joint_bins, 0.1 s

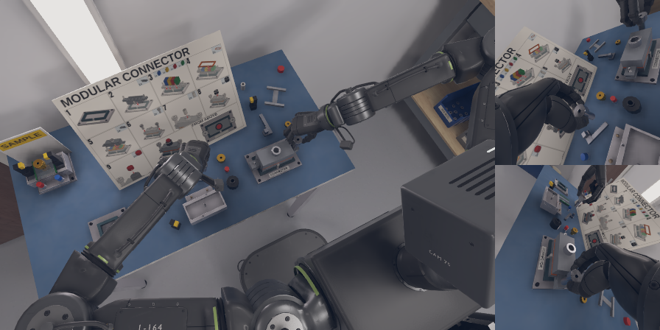R joints 109 47 -125 131 61 -33 39, 402 -71 943, 1 -1 -100, 51 86 0, 17, tips 12 24 104, 20 54 105, 5 55 105, -9 36 47, -18 35 43. L joints 109 71 -118 131 67 -47 35, 439 199 974, 0 1 -100, -83 56 1, 18, tips 13 -23 104, 20 -54 105, 5 -53 105, -9 -36 47, -18 -35 43. Torso joints 724. Base. Camera 151 245 1711, 30 -19 -94, -44 -90 4

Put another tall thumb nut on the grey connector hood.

128 128 128 128 128 128 128 8 128 128 128 128 128 128 128 128 128 128 128 128 128 128 128 125 113 132 132 116 119 154 9 128 128 128 128 128 128 128 128 128 128 128 128 128 128 128 128 128 128 128
